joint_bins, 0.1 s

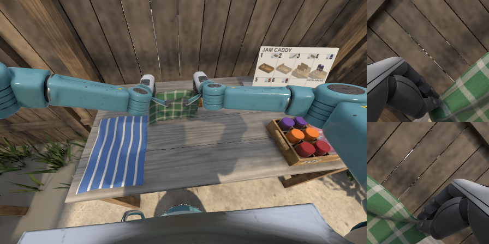R joints 79 32 -94 102 5 -69 91, 614 -105 1002, 50 1 -87, 87 1 50, 0, tips 14 35 124, 21 48 125, 4 48 125. L joints 99 24 -119 101 14 -70 112, 610 92 1002, 50 1 -87, -87 -2 -50, 0, tips 16 -36 124, 21 -46 124, 3 -44 124. Torso joints 347. Base. Camera 129 -6 1395, 60 -5 -80, -8 -100 0

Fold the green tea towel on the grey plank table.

128 128 128 128 128 128 128 0 128 128 128 128 128 128 128 128 128 128 128 128 128 128 128 128 0 128 128 128 128 128 128 128 128 128 128 128 128 128
